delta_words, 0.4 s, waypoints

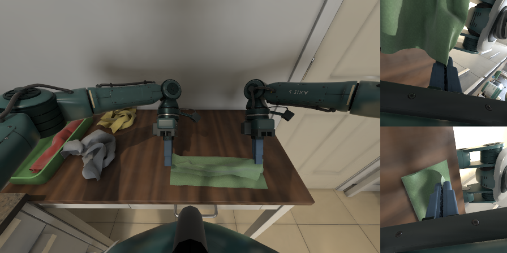R 204 378 271, 0 74 -67, 0 -67 -74, 2. L -63 368 257, 1 69 -73, 1 -73 -69, 2. Base. Head 0 42. Camera 1283, 0 67 74, 100 0 0

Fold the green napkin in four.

R down 3 away 11 tipaway 9 open 1 L up 1 away 11 tipaway 0 open 1 B500500500
